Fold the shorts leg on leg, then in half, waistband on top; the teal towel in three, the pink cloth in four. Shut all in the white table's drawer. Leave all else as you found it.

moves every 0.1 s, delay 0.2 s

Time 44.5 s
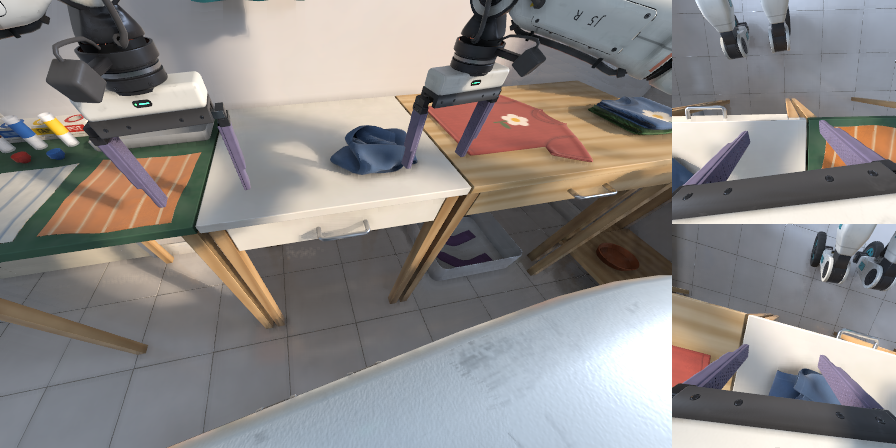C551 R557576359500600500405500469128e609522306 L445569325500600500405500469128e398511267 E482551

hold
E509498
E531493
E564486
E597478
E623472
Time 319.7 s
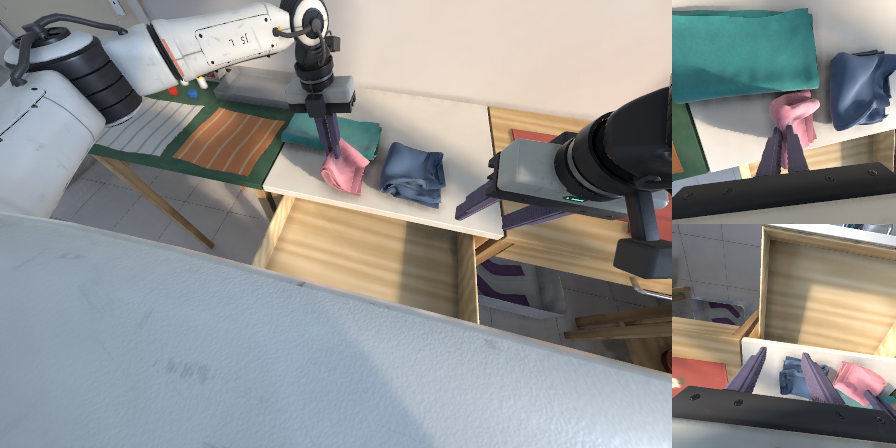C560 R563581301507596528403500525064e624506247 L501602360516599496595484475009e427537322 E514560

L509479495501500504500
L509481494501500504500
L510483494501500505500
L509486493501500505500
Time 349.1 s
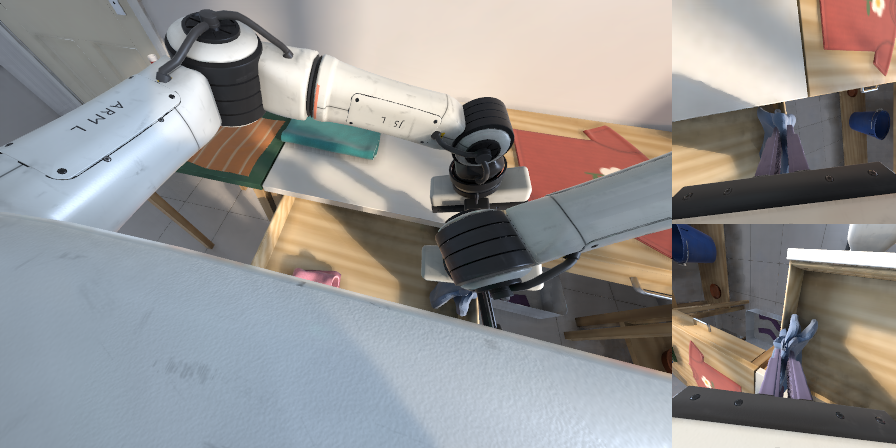C560 R567607283548587516413544523010e599509278 L574607305543590494587457477011e472533318 E514560

hold
hold
hold
hold
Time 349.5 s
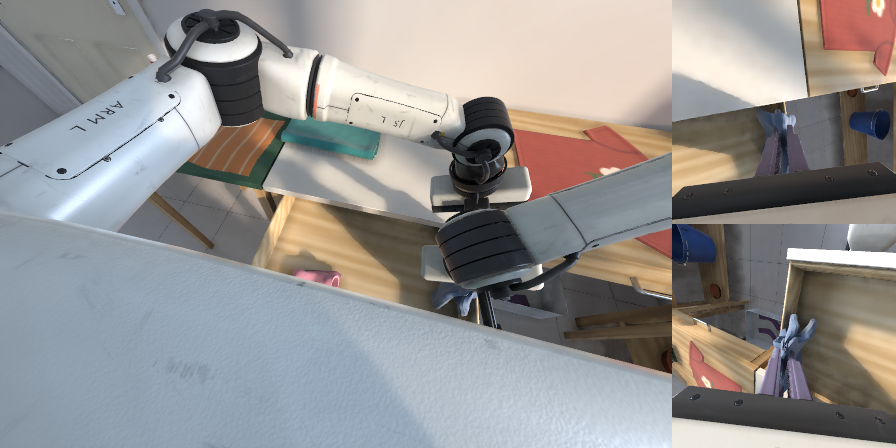C560 R567607283547587516413544523010e599509278 L574607305543590494587457477011e472533318 E514560

hold
hold
hold
hold
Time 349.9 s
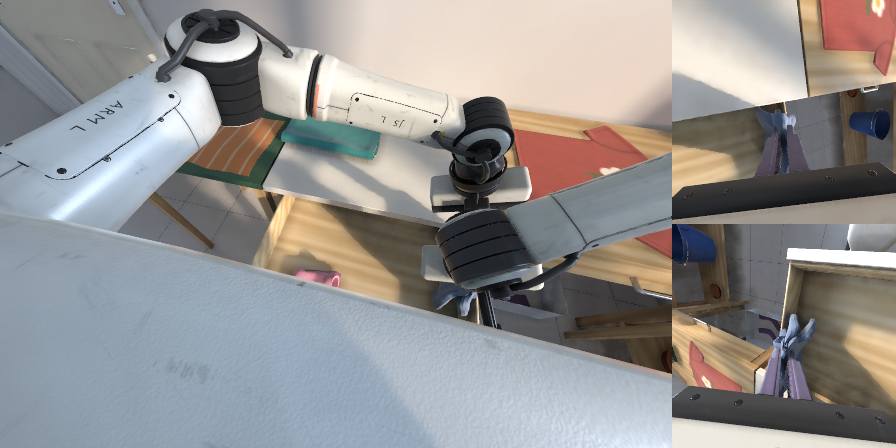C560 R567607283547587516413544523010e599509278 L574607305543590494587457477011e472533318 E514560

hold
hold
hold
hold
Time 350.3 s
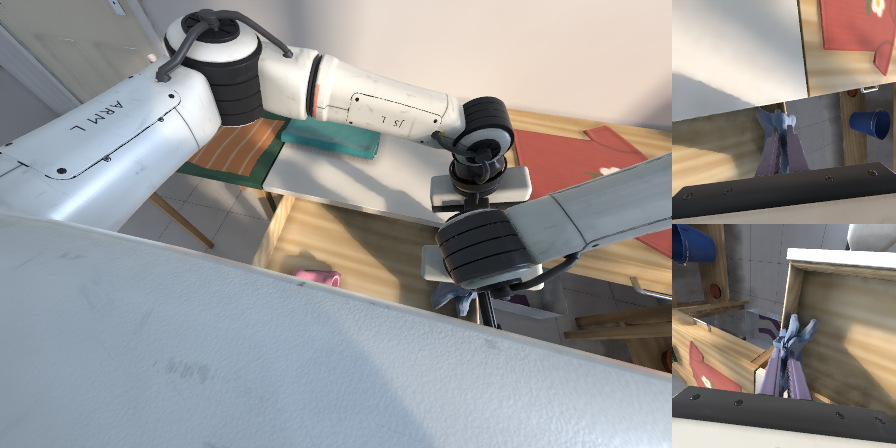C560 R567607283547587516413544523010e599509278 L574607305543590494587457477011e472533318 E514560

hold
R502505499 L503505500
R505510498 L505510499
R505512498 L505511499
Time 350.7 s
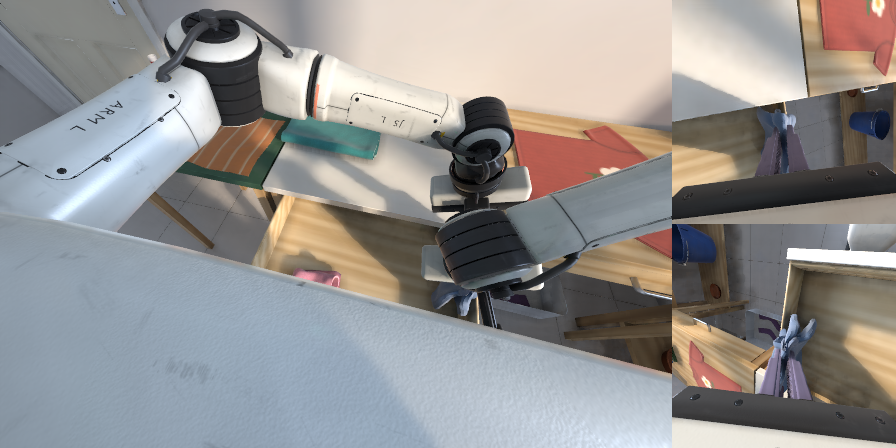C560 R567607283547587516413544523010e599509278 L574607305543590494587457477011e472533318 E514560

R504511498 L504510499
R502510499 L502510500
R501510499 L501509500
R499509500 L499508501
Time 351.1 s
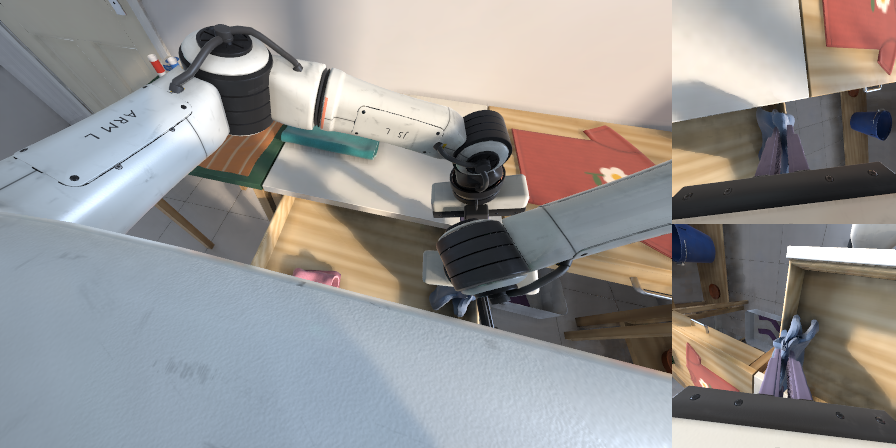C560 R569611283548587516413544523010e599512278 L576611305543590494587457477011e474536317 E514560

R496508501e493504505 L497508501
R493508501 L494507502
R492508501 L491507502
R491507502 L491506503
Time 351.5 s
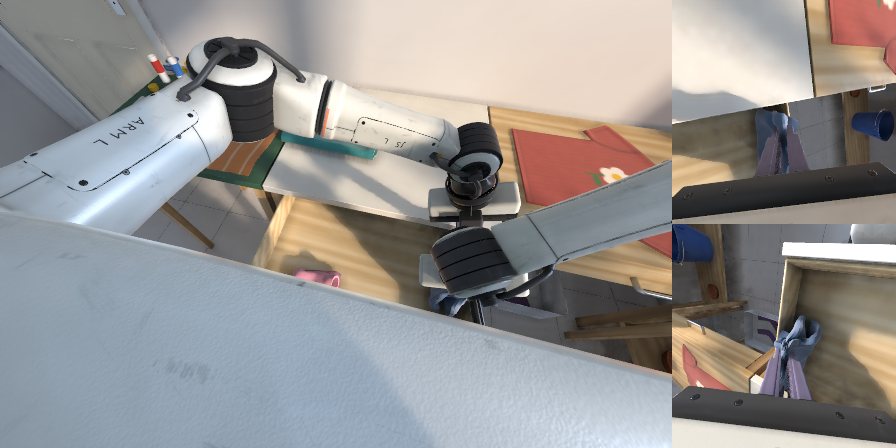C560 R568615283548587516413544523010e598514280 L576615305543590494587457477011e474538316 E514560

R490507502 L491506503
R491507502 L491506503
R491507501 L491507502
R490507501 L491507502
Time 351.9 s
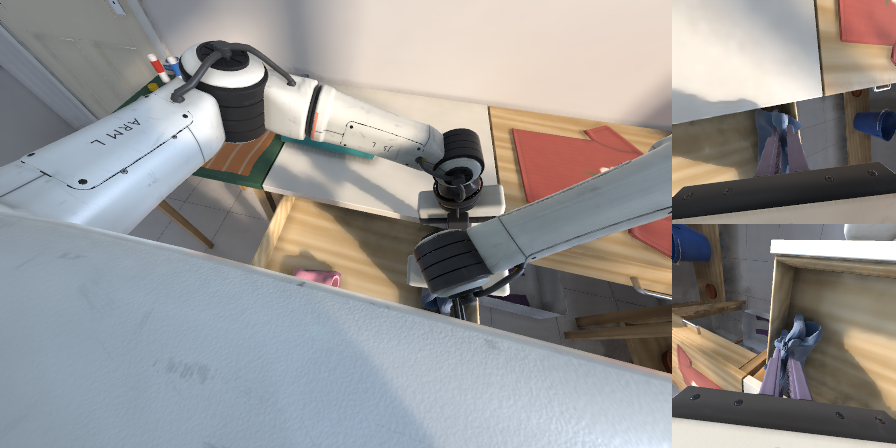C560 R564618284548586516413544523010e593517283 L572618306543590494587457477011e470539318 E514560

R490507502 L490506503
R490507502 L490506503
R490507502 L490507503
R489507502 L490507503
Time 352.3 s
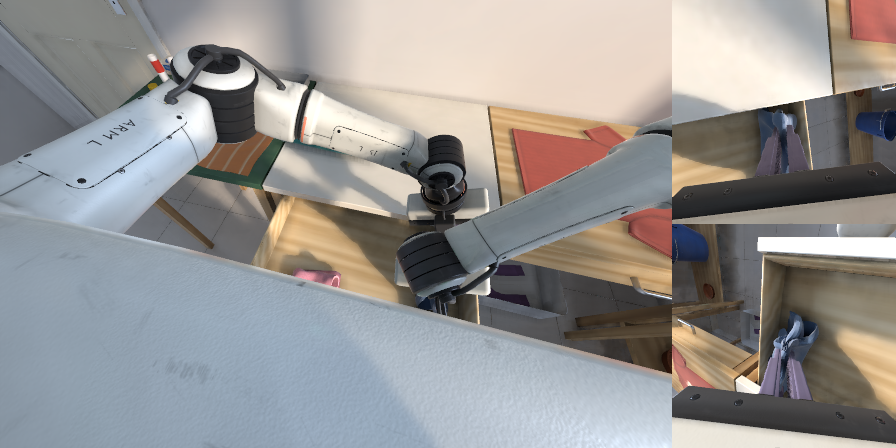C560 R560621285548586516413544523010e589520286 L568621307543590494587457477011e467540319 E514560

R489507502 L490506503
R493504501 L493503502
hold
hold
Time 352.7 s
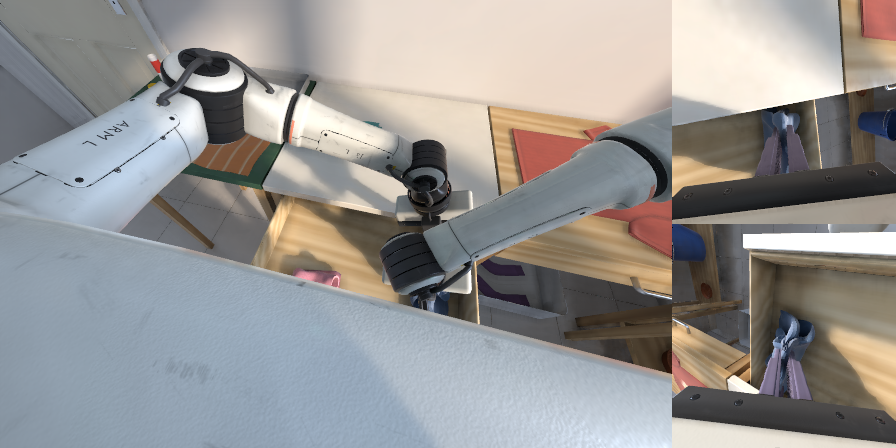C560 R556624286548586516413544523010e585524288 L564624308543590494587457477011e463542320 E514560

hold
hold
hold
R496503501 L496503502
R491506502 L492505503
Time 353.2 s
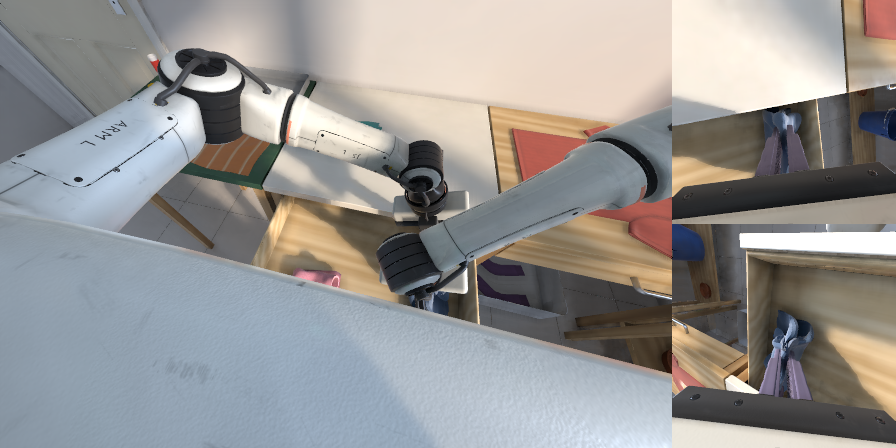C560 R555624286547587516413544523010e584524288 L563624308543590494587457477011e462542320 E514560

R489507502 L489507503
R489508502 L489507502e491499502
R489508502 L489508503
R489508502 L490507503
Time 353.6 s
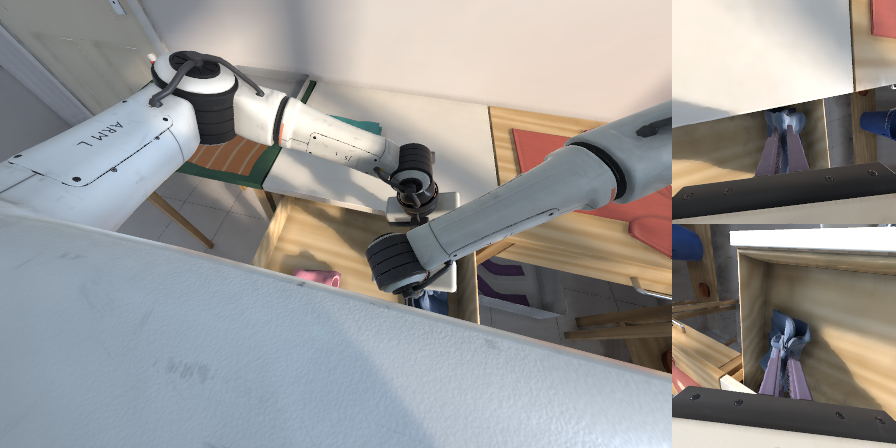C560 R553626287548586516413544523010e581526289 L560626309543590494587457477011e460542321 E514560

R489509502 L489508503
R489509502 L489509503
R489510502 L489510503
R488511502 L489510503
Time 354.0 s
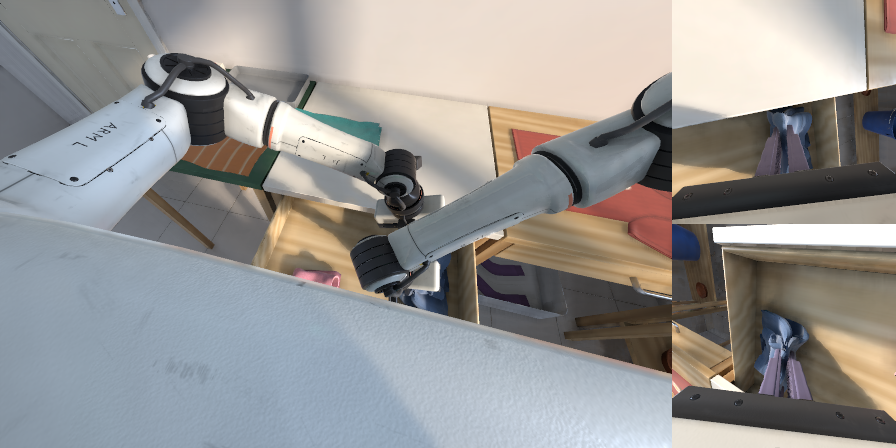C560 R547630288548586516413544523010e577530291 L555631311543590494587457477011e456543321 E514560

R488512503 L488511503
R488512503 L488511503
R488511502 L489511503
R490510502 L491510503
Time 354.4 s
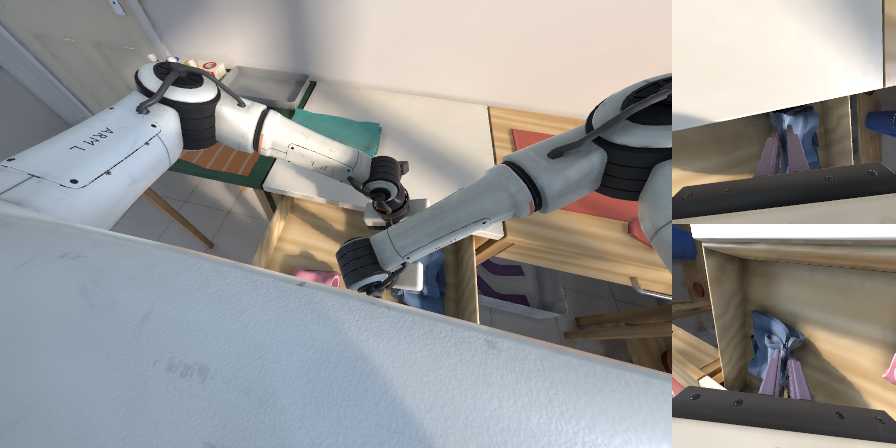C560 R542635290548586515413544523010e571534292 L550635312543590494587457477011e452545322 E514560

R491509502 L491508503
R492508502 L492507502
R493507501 L493506501
R494506501 L494506502
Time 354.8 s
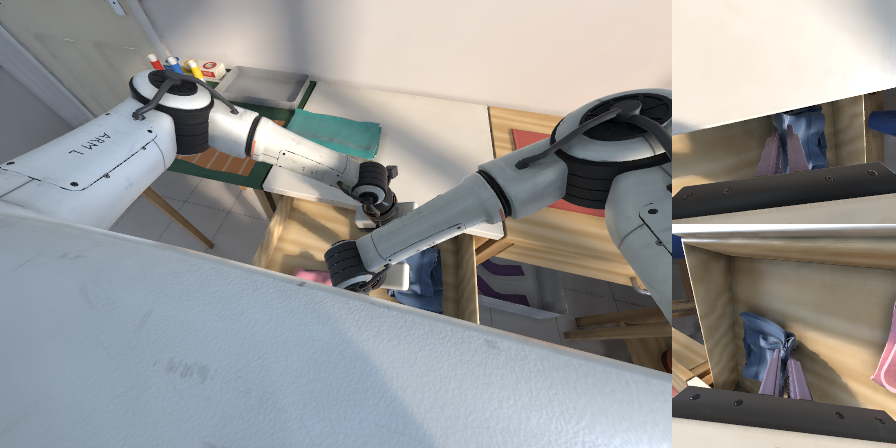C560 R538639291548586516413544523010e567538292 L545640313543590494587457477011e448548322 E514560

R495505501 L495505502
R495504501 L496504502
R497503500
L499500500
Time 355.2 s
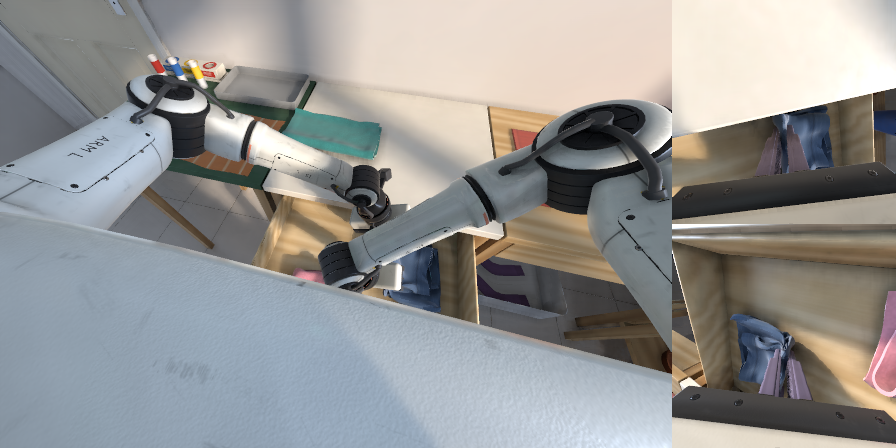C560 R536642291548587516413544523010e564540292 L543642314543590494587457477011e446549321 E514560

hold
hold
R502500499 L502500500
R504500499 L504500500
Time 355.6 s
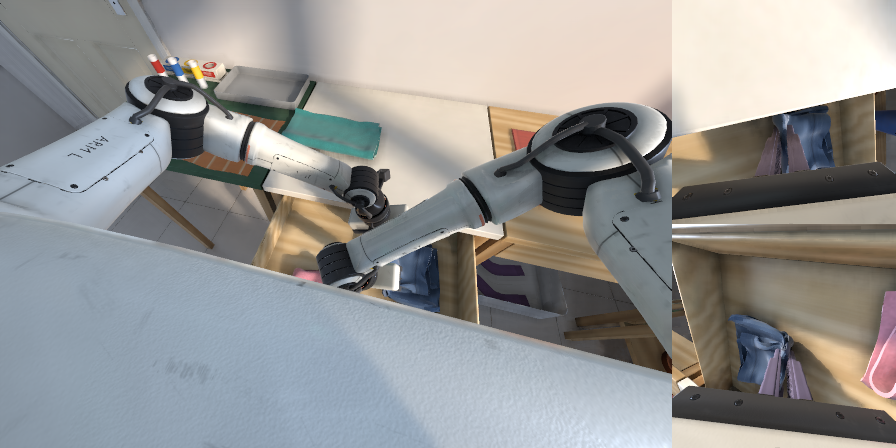C560 R535642291548587516413544523010e563541292 L543642314543590494587457477011e446549321 E514560

R506501498 L506501499
R508502497 L509501498
R511502496 L511501497
R512502496 L512502497
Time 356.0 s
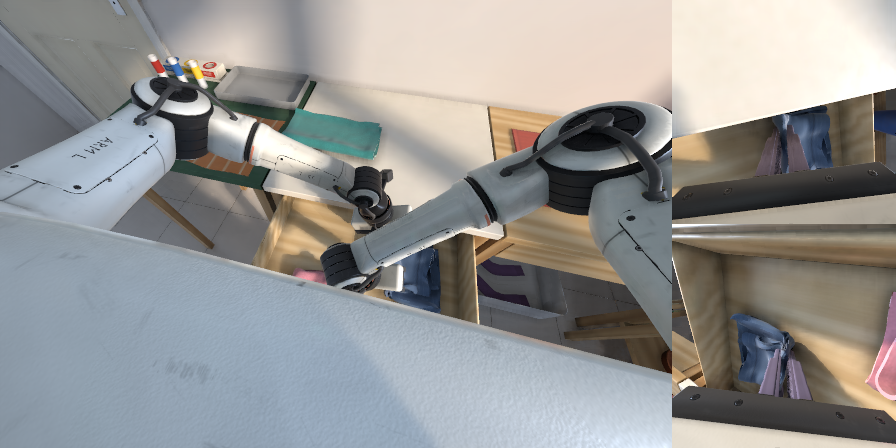C560 R537643291547587516413543523010e565541292 L545643313543590494587457477011e447550321 E514560

R511502497 L511502498
R510502497 L510501498
R508501497 L507501498
R505501498 L505501499e505498500
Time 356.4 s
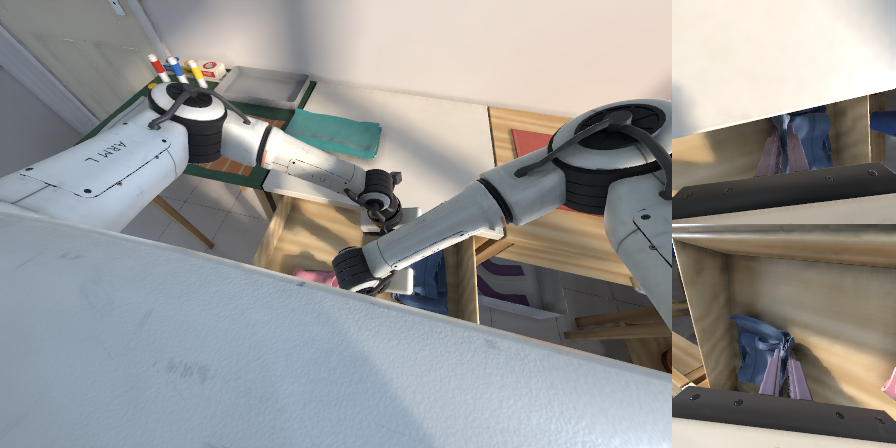C560 R542643290547587516413543523010e568540292 L549643312543590494587457477011e452551321 E514560

R503501499
hold
L500501501
hold
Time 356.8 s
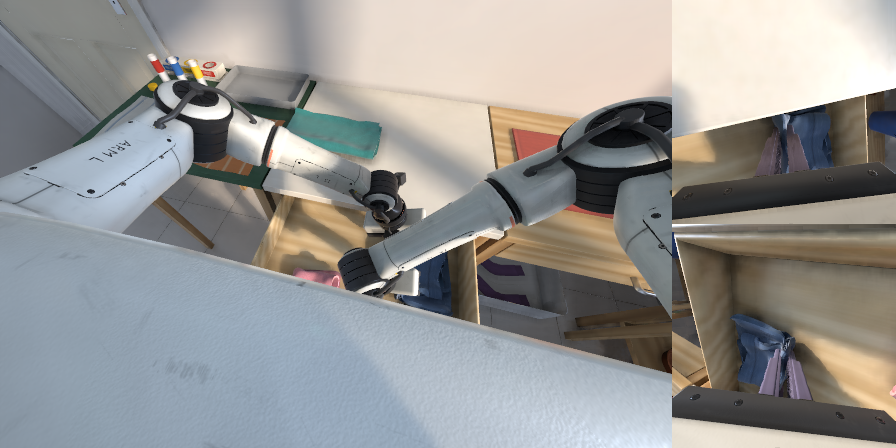C560 R544643289547587516413543523010e570539292 L551643312543590494587457477011e454550320 E514560

R500501500500500500510 L500501501500500500510
R498501500501500503508 L498500501501500502507
R495500501501500505519 L495500502502500505518
R494500502501500506500 L494501502502500507500
R493500503502500507520 L493501502501500507519
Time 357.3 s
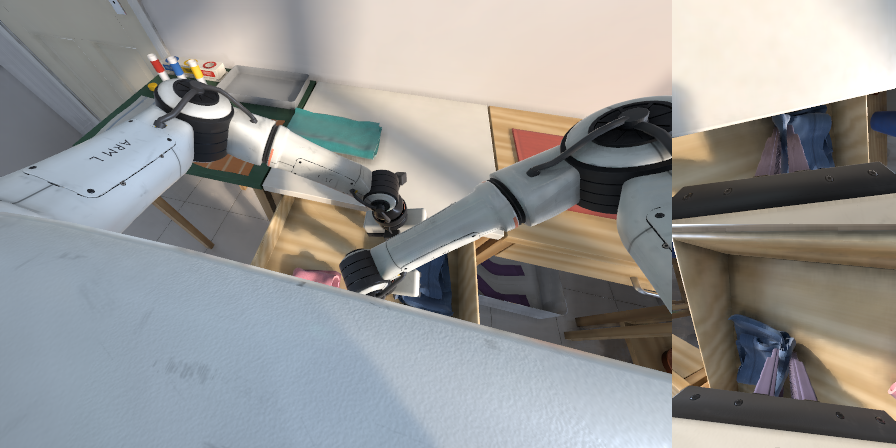C560 R543643289545588517412541523021e571539292 L551643312541591495588459477018e455550320 E514560

R492500503502500507500 L492500501501500506500
R492500502502500506523 L492500502502500506511
R492500502502500506500 L492500502502500507500
R492500502502500507509 L492500502502500507509
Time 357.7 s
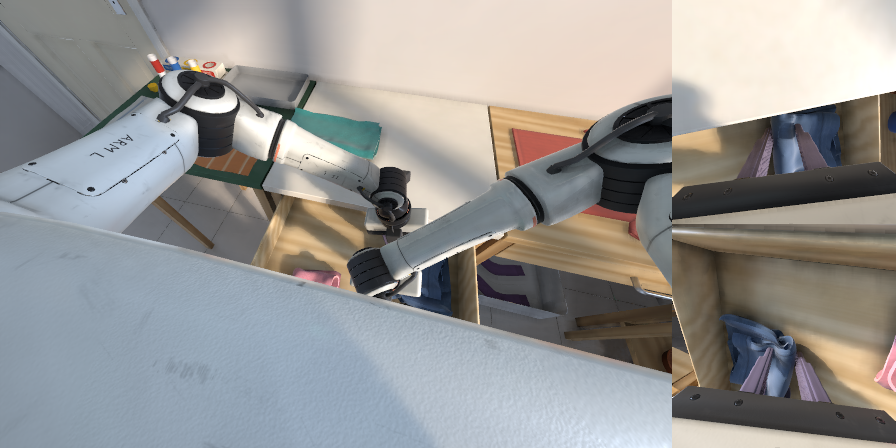C560 R540643290536591519408531524050e575538291 L547643313532595497592468476049e457547320 E514560

R493500502502500507500 L493500502501500506500
R493499502501500506500 L493498502501500506500
R494495502 L494494501
R494491502 L495491501
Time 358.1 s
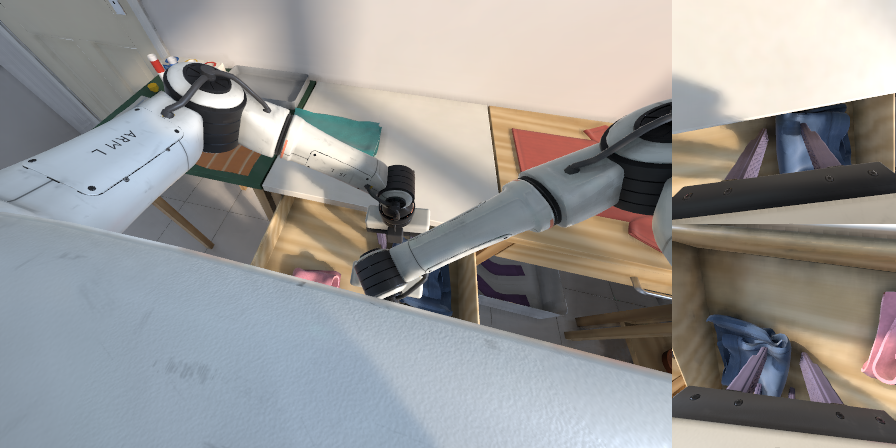C560 R536643291527594521406522525061e578538290 L544643314523597499594478476060e461545320 E514560

R494488501 L494489501
R494486501500499500497 L494486501500500500497
R494483502 L493483502
R493480502500500500496 L493481502500500501496
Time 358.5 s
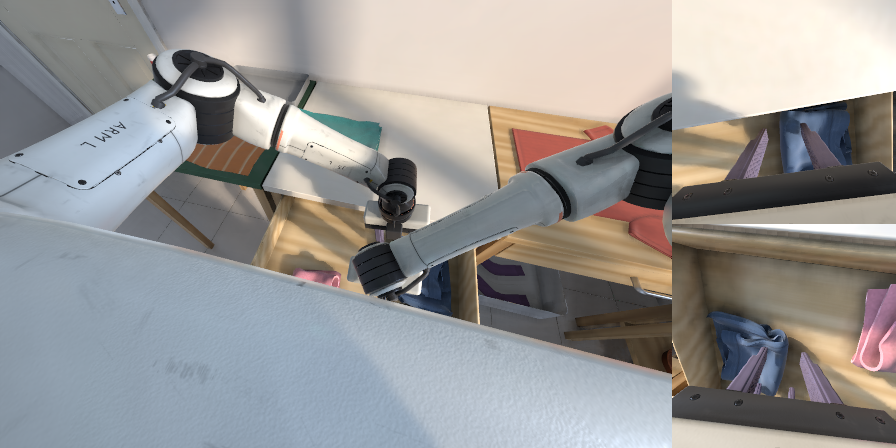C560 R534638292526594522405520525060e579535290 L541639314521598500595480475060e460542321 E514560

R492479502 L493479502
R492479502 L492478502
R493479502 L493479502
R494480502500500500497 L493480502500500500497
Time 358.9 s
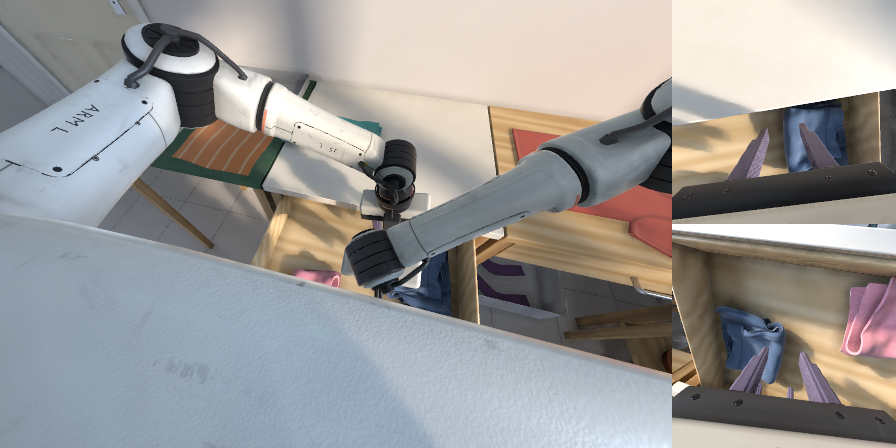C560 R531630292525594522405520525056e578530291 L538630315520598500595480475056e456537322 E514560

R495481503e500494499 L494480502e492485501
R495481503e498487499 L494481503
R495482504 L495482504
R495483504 L496484503
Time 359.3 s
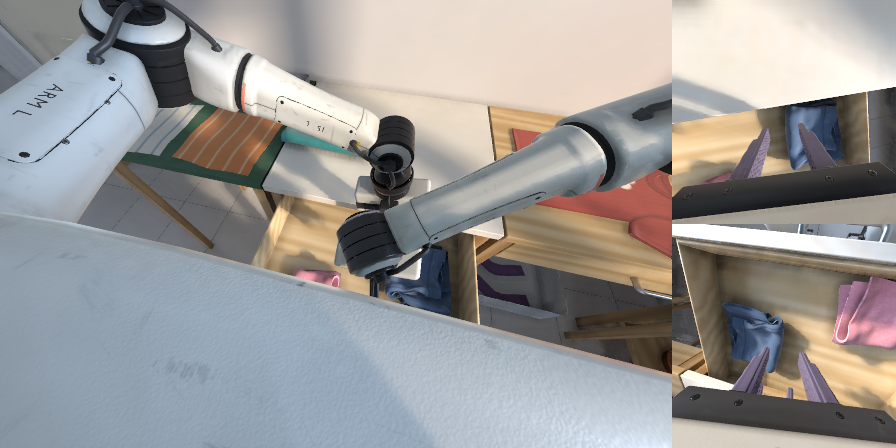C560 R528621293525594522405520525053e578526290 L535621316521598500595480475053e451531323 E514560

R497490502 L498490502
hold
hold
R500500500
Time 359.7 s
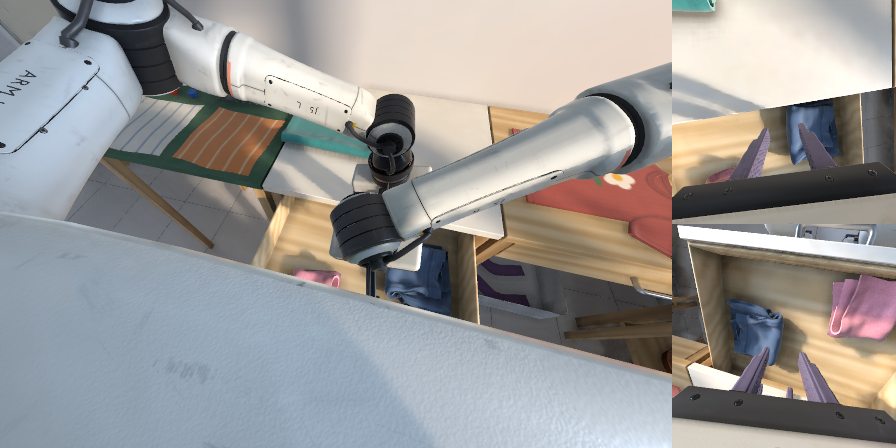C560 R526615294525594522405520525053e577521290 L534615317521598500595480475053e449527323 E514560

R500499500 L498499500
R502495500500502501500 L491493504501503500500
R504490500500504502500 L483487509501505500500
R504488501501505503500 L479484511501506501500
R504488502501505503500 L479484512502506501500
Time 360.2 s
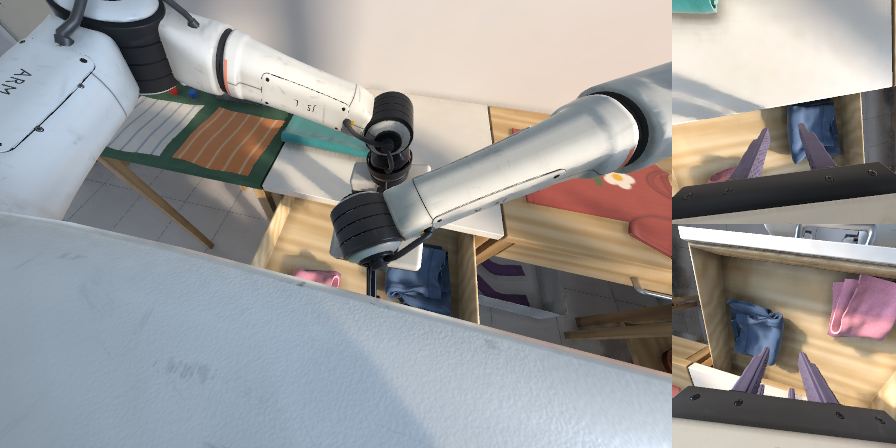C560 R527614294525594522405519526053e578520290 L532614318520598500594480473053e447526323 E514560

R503489504500505503500 L480485512502506501500
R503490505500505502500 L479486513502506501500
R502491505500505502500 L479487514502506501500
R501491506500505503500 L479489514502506501500
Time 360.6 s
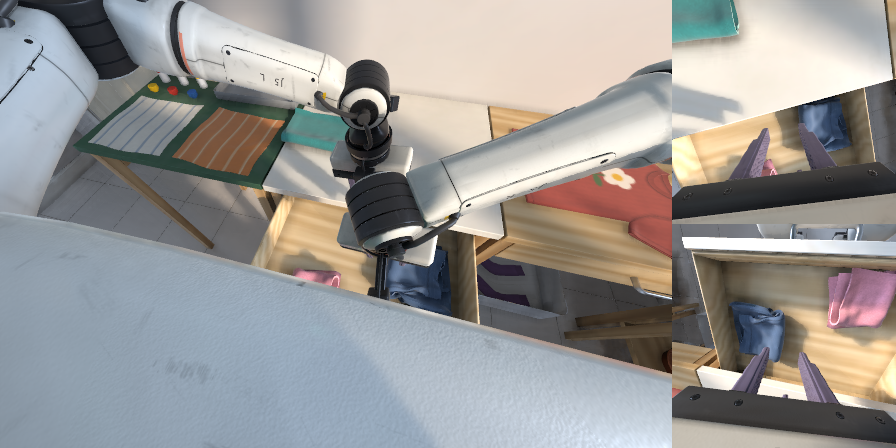C560 R528609296522595521407515533053e583517288 L523607323520598501592482465053e437522323 E514560

R501492508500508504500 L480491515502506501500
R501492510501511506500 L480493516502506501500
R500492513501512507500 L479494517503509501500
R500493516501512506500 L479494518504512501500e483495495
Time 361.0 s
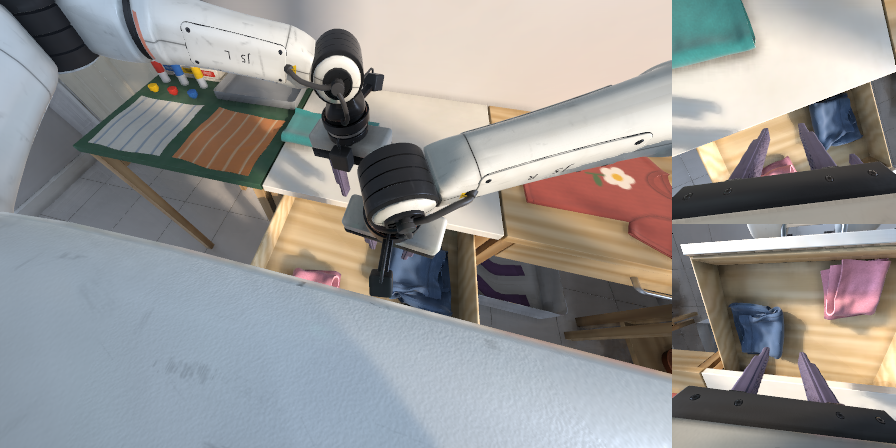C560 R529605298520596519410510542053e587516286 L514602329519598503588484455053e428520321 E514560

R499493518501512506500 L478495520504513502500
R498493521501512507500 L477496523504512502500
R498493523501512507500 L477496524504512502500
R498493525501512506500 L477496525504513502500
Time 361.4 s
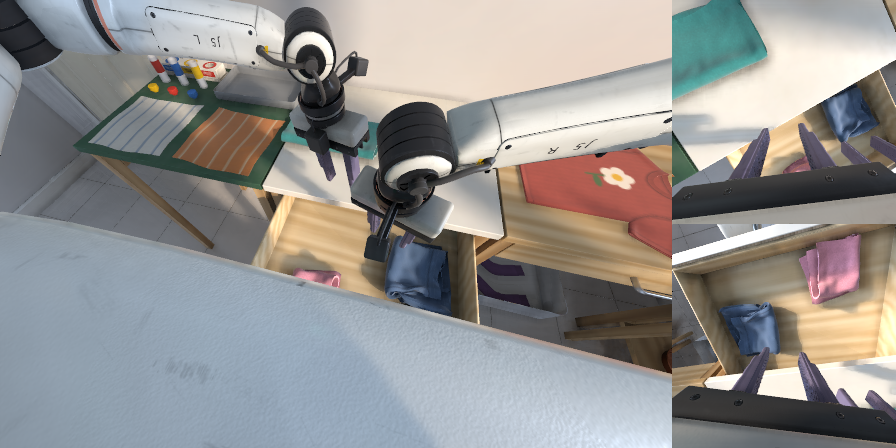C560 R529602305513598517418501558053e592516284 L505599337518598505580488441053e420519319 E514560

R498494526501511506500 L478496526505513502500
R498494527501511507500 L479497526505513502500
R497494528502512507500 L480497526504513501500
R497495529502512507500 L480497525504513501500
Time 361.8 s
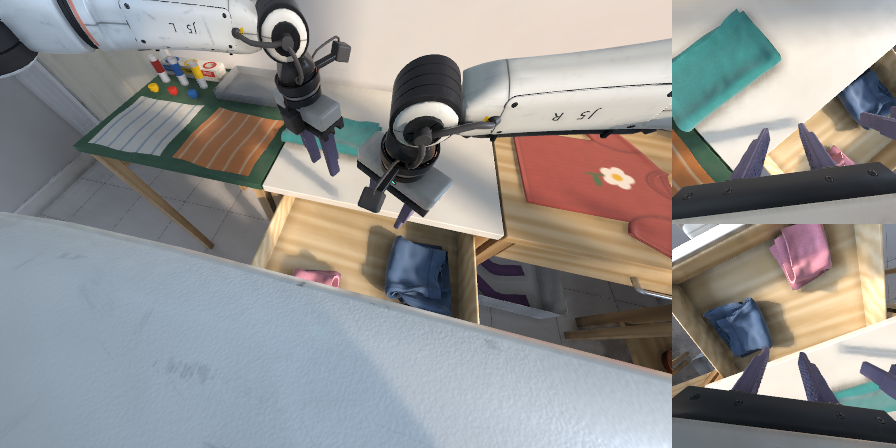C560 R528599316507598516430493571053e594518283 L495598348517598508567495426053e414520317 E514560

R497496528501512507500 L481498525505513502500
R497497528501512506500 L484498524505513502500
R497498527502512506500 L486498522504512502500
R497499526502512507500 L487499521504512501500
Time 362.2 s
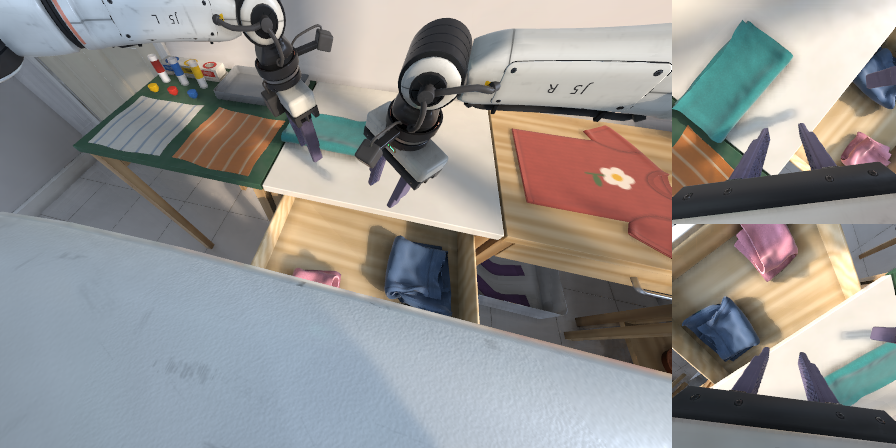C560 R527597328499599517446485583053e594520283 L486597360517598511551501414053e410521316 E514560

R497500526501511507500 L489501519504512501500
R496501527501511506500 L491502518505512502500
R494501529501511506500 L492502519505512502500
R494502530502511506500 L492502519504511501500
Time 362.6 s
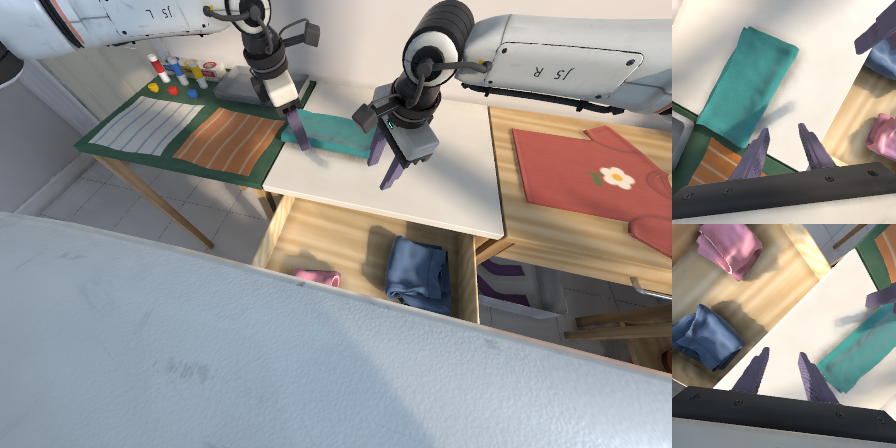C560 R526596340493598519463480591053e592523285 L480596369517598513534507406053e409523315 E514560

R495504531502511506500 L492504519504511501500
R494505532502511506500 L492505518504511501500
R493505532501511506500 L493505518504511501500
R494505531501511506500 L494506517504511501500
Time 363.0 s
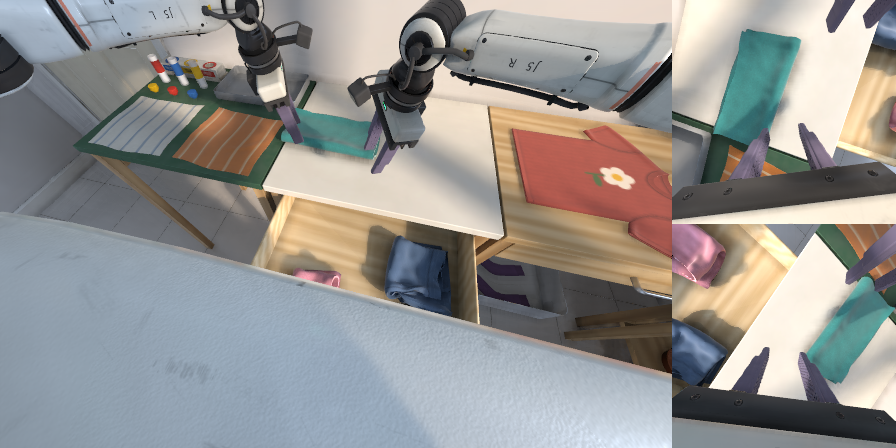C560 R524597351488597522479476595053e587526287 L477597376518597516519513403053e409525316 E514560

R495506529502511506500 L494507516504511502500
R495506527502511506500 L495507514504512502500
R495507524502511506500 L497506512504512501500
R496507520502511506500 L497507511504511501500
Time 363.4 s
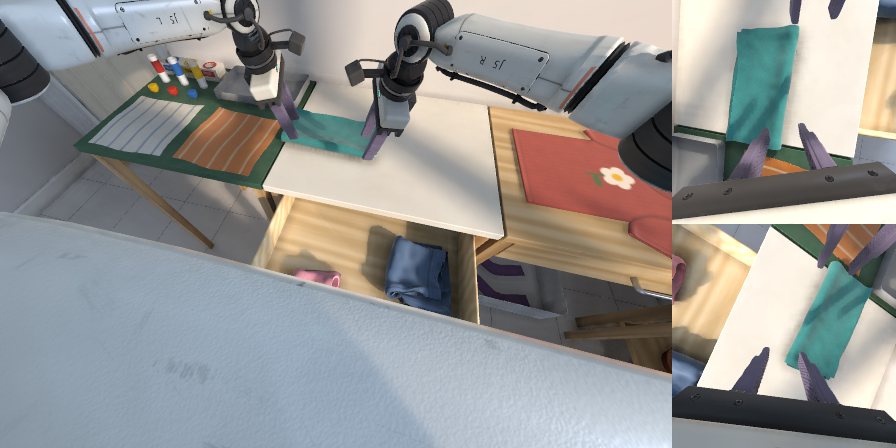C560 R521600366483595525500474597053e579531290 L474600385519596519499519402053e411527317 E514560

R497506515502511506500 L498507509504511501500e502501501
R498506511501510505500 L500507506504510501500
R499507507501506503500 L500506505503506501500
R500507504 L500507503
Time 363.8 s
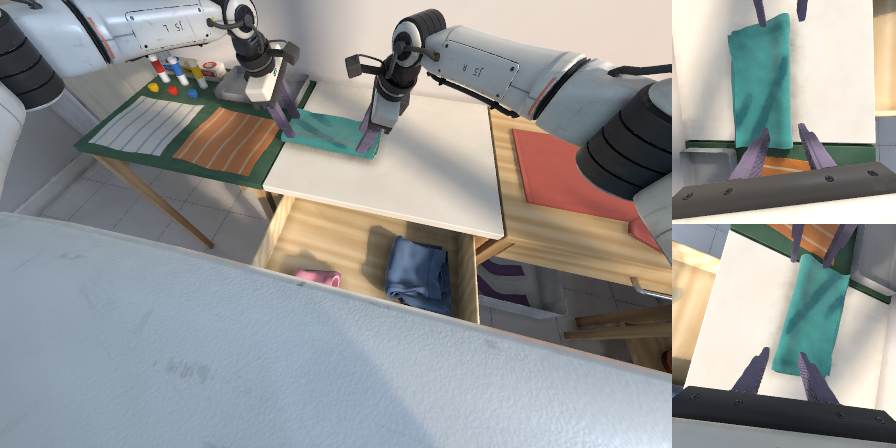C560 R519603375479593530519473595053e574535292 L473603389521596521481525405053e412529317 E514560

R502507503 L501508502
R501508502 L501508502
R500509502 L500508502
R500509502 L500509502
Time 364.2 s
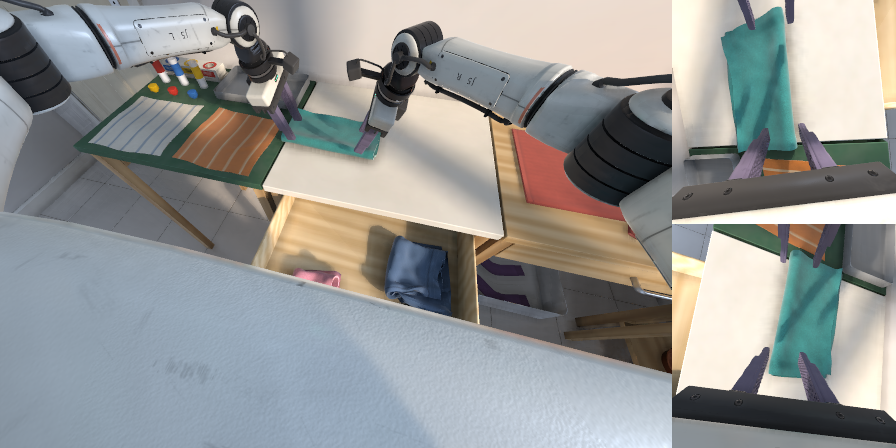C560 R519606377478592532524473593053e572537292 L473606391521595522476527407053e413530318 E514560

R501509501 L501509501
R500509501 L501509501
R500509501 L500510501
R500510501 L499510501
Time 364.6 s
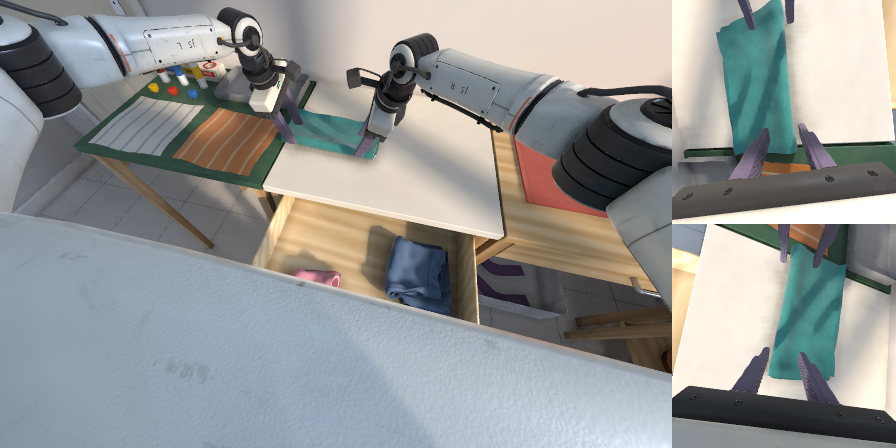C560 R519610378478592532524473593053e571539292 L473610392521595522476527407053e414532318 E514560

R500511501 L500510501
R500510500 L501509501
L500506500
R501502500
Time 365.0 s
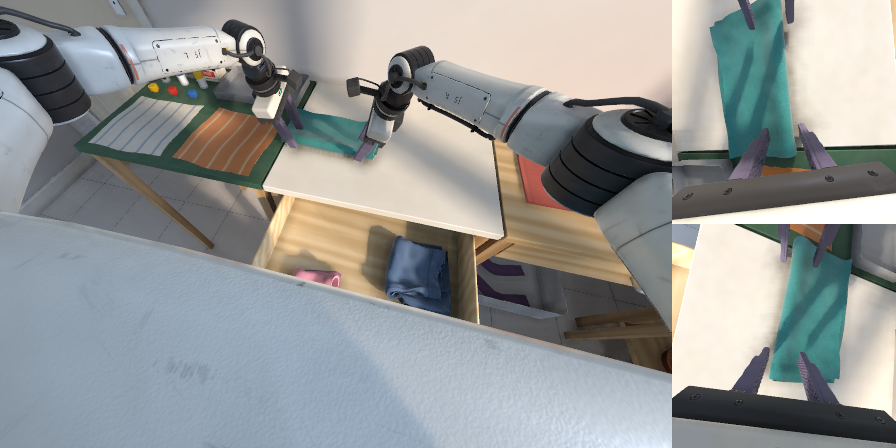C560 R519614379478592532524473593053e570542292 L473614392521595522476527407053e415534319 E514560

hold
hold
R500501502497500501497 L500502501497500501497
R500502503494500502494 L500503502494500501494
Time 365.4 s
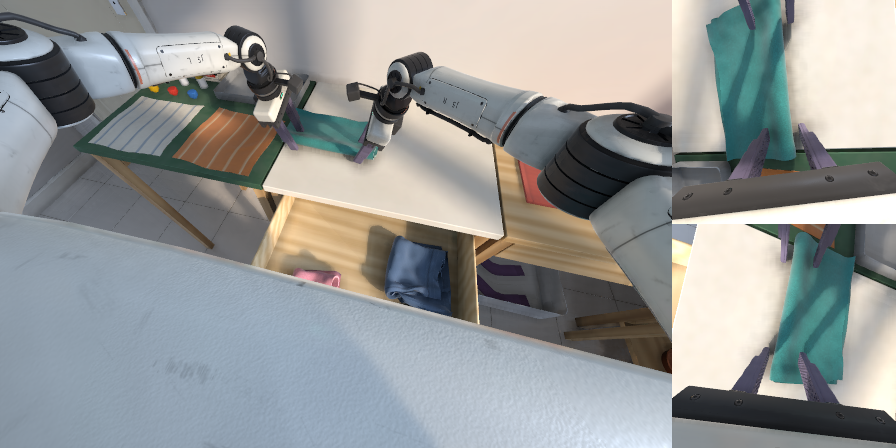C560 R519616379478592532524473593053e570542292 L473616392521595522476527407053e415535319 E514560

R500502503493500502500 L501503503493500502500
R500502502493500501488 L501502502493500502488
R500502500495500501500 L501501502495500501500
R499502499498500500492 L501501502498500500491
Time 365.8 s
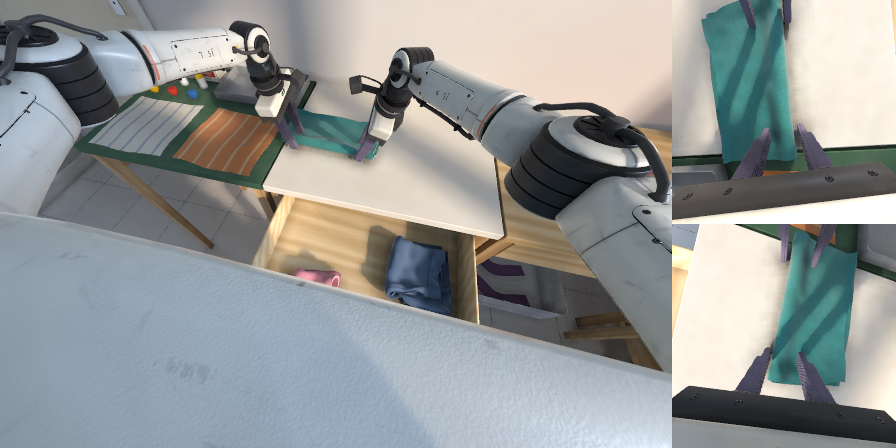C560 R520616380476594524525482595042e561543292 L473617393519597514475518405041e421536320 E514560

R501502501 L501502502
R501502501500500500492e501500499 L501502501501500500494
R501502503501500500500e510500500 L500502502502500500500
R502501504502500499493e513501500 L500502503502500500492
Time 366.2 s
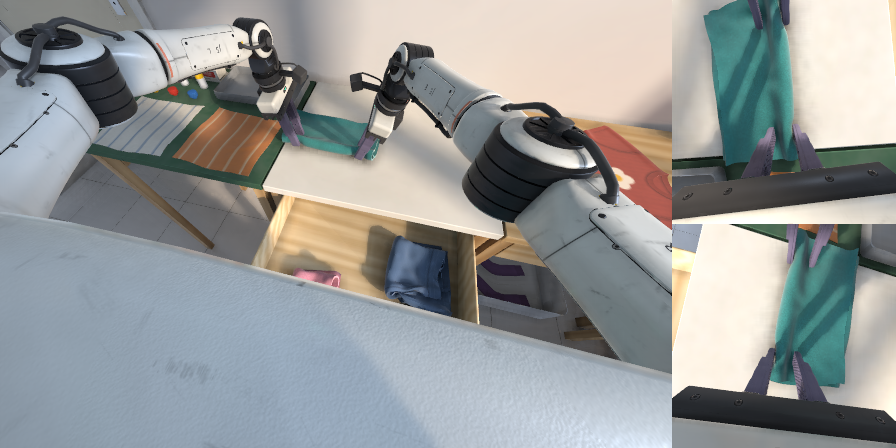C560 R519617380475594522525485596034e549543292 L474617394519598511475515404033e426537322 E514560

R502501505504501499500 L500502503503500499500
R501502504505501499493 L500503502505500499493
R502502503506500498500 L500502503506500499500
R502502502506500498492 L500502503506500498492
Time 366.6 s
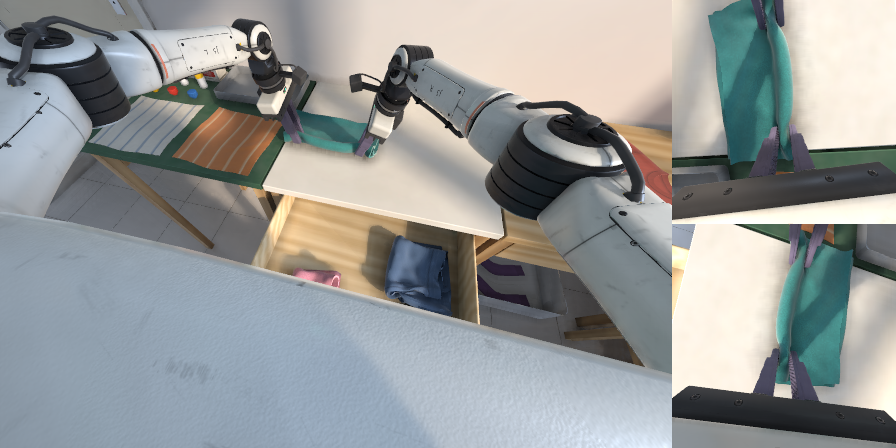C560 R520616381476593526525480595016e555543292 L474617395520597515475520405016e424537321 E514560

R502502502 L500502503
R501501502 L500502502
hold
hold
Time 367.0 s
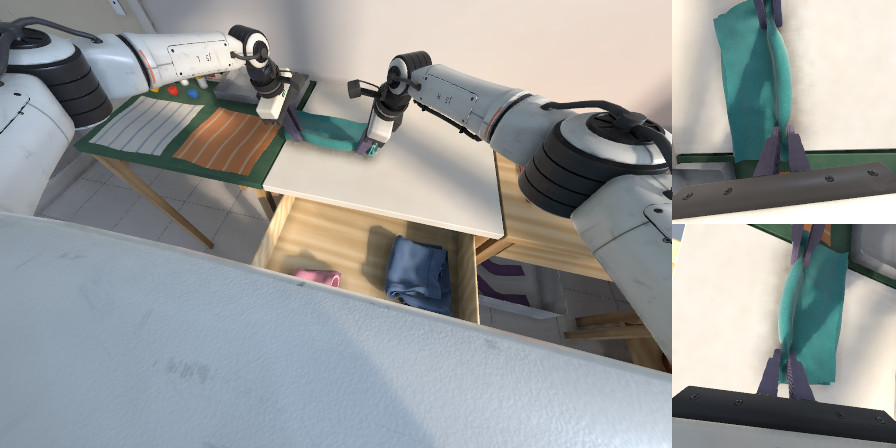C560 R520616382478592532524473593014e564542293 L474617396522595522476527407013e419536320 E514560

R501502500500500500504 L499502501500500500504
R501502500500500500490 L499502501500500500490
hold
hold
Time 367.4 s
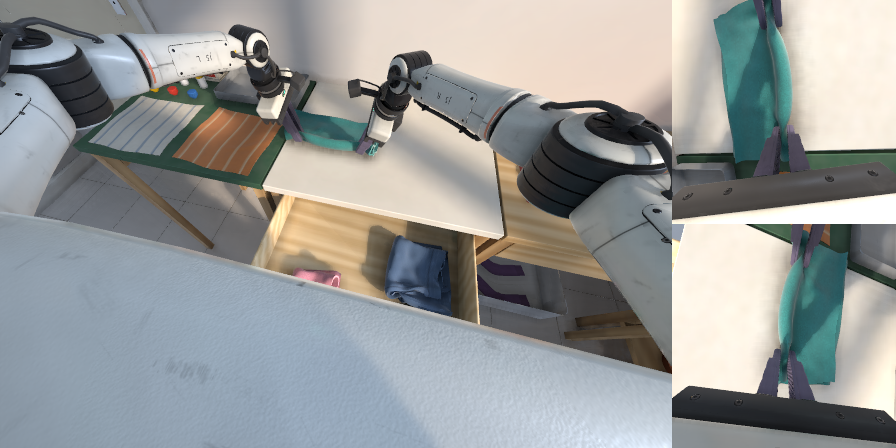C560 R520616382478592532525473593014e564542292 L474617396522595522476527407013e419537320 E514560

R501502501
hold
hold
R501502500 L499502501500500501494
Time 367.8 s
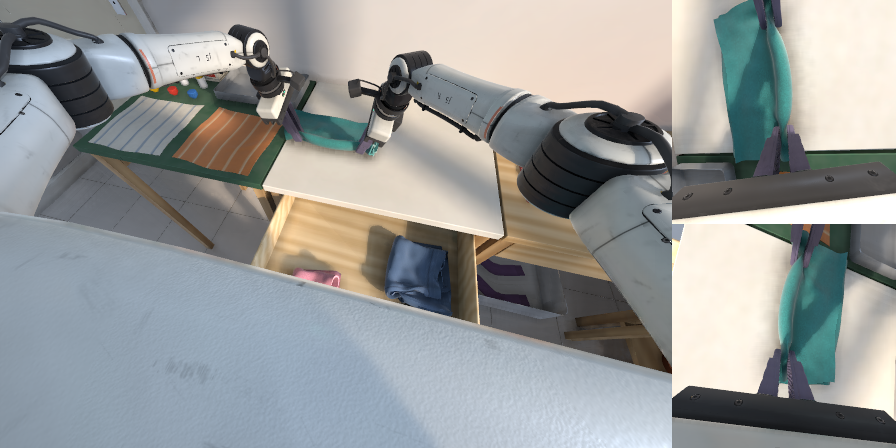C560 R520616382477592532524473593013e564542292 L474617396522595522476527407012e419537320 E514560

L499502501500500501494
L499502501500500500494
hold
hold
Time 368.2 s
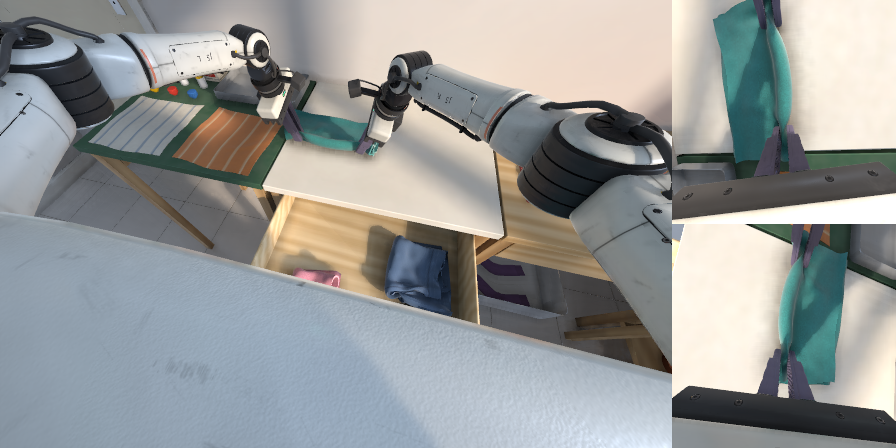C560 R520616382477592532524473593013e564542292 L474617396521595522475527407012e419536320 E514560

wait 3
R501495500 L499495500
R501489500 L499488500501500500500
R501485500501500499500 L499484500
R501483499 L500483500
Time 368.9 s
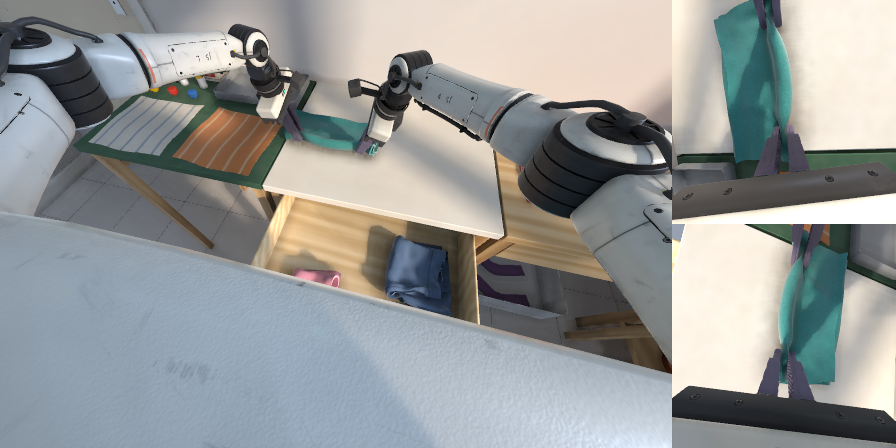C560 R520615382478592532524473593013e565542292 L474616396522595522475527407011e419536320 E514560

R501483499501500500500 L501483499501500500500
R501484499501500500500 L501483499
R500483498 L500483498501500500500
R500483498 L500482499
